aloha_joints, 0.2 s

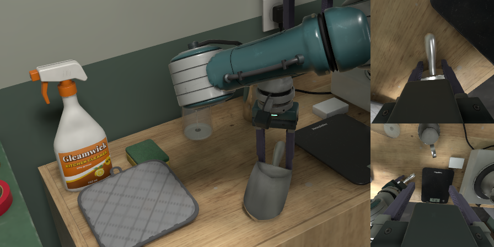R joints 93 -1 -74 71 88 -107 72, 348 24 239, 0 0 -100, 0 -100 0, 80. L joints 65 47 -94 116 65 -78 25, 273 160 20, 0 0 -100, -73 -68 0, 42. Torso joints 563. Camera -357 645 593, 78 -37 -51, -47 -88 -9
[1.136, 0.822, -1.641, 2.020, 1.128, -1.357, 0.432, 0.52, 1.632, -0.016, -1.286, 1.240, 1.535, -1.859, 1.259, 1.00, 0.563]

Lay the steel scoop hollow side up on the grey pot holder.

[1.136, 0.822, -1.641, 2.020, 1.128, -1.357, 0.432, 0.03, 1.632, -0.016, -1.286, 1.241, 1.535, -1.859, 1.259, 1.00, 0.563]
